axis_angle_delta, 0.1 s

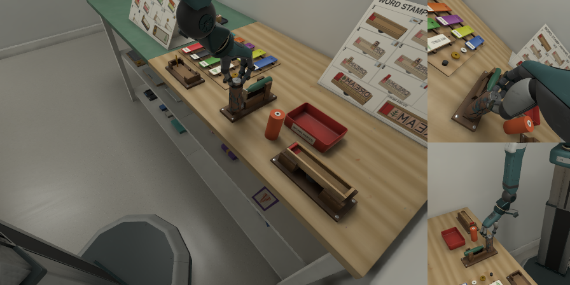R 538 -229 127, 5 -2 -100, 89 -46 5, 18, tips 18 33 123, 23 67 125, 5 64 124. Base. Camera 44 -433 502, 55 31 -78, 48 -88 -1

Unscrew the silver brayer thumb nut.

position: 0.0 0.1 0.0; rotation: -0.51 0.31 0.80 1.9; gripper: 0.3; thumb: -0.3 3.3 -1.6; index: -0.1 -1.8 -0.6; middle: 0.1 -1.6 -0.8
